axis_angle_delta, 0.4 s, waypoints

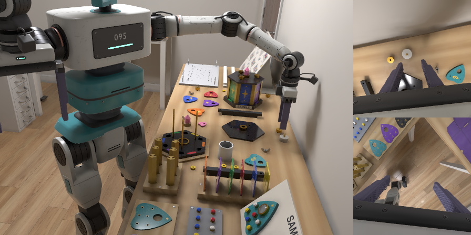R 348 -390 337, 0 0 -100, -28 -96 0, 128. L 534 501 91, 3 2 -100, 57 -82 0, 54. Base. Camera 1020 -612 683, -62 64 -46, 70 71 4

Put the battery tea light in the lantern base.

right position: 0.0 0.0 -0.1; rotation: -0.64 0.09 0.76 0.5
left position: 1.3 2.7 -2.4; rotation: 0.15 -0.32 0.94 3.0; gripper: 5.3
base: 0.0 0.0 0.0
